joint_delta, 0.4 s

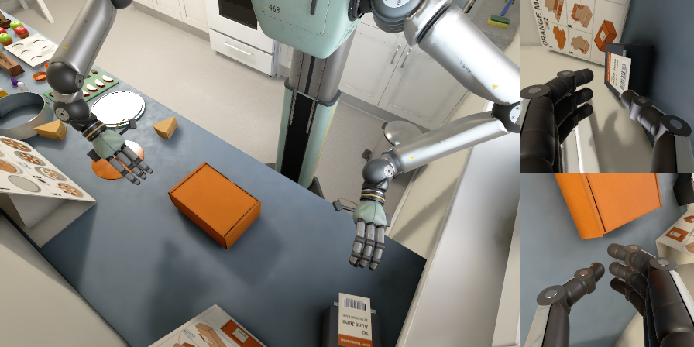R joints 83 35 -108 61 -46 46 52, 632 -153 1008, -8 70 -71, 28 70 66, 4, tips 0 -12 145, 23 10 147, 0 10 146, -23 10 146. L joints 38 76 -111 116 73 -41 59, 480 463 1000, 90 30 -32, -31 -11 -95, 32, tips 0 26 145, 23 -24 147, 0 -24 147, -23 -24 146. Torso joints 878. Base. Camera 818 382 1672, -48 -32 -81, -59 81 3

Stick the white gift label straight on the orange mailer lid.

R500499500499500501500501t500500500i500500500m500501500r500501500 L499514504486477510533499t500499500i500500500m500500499r500500500 B500500500
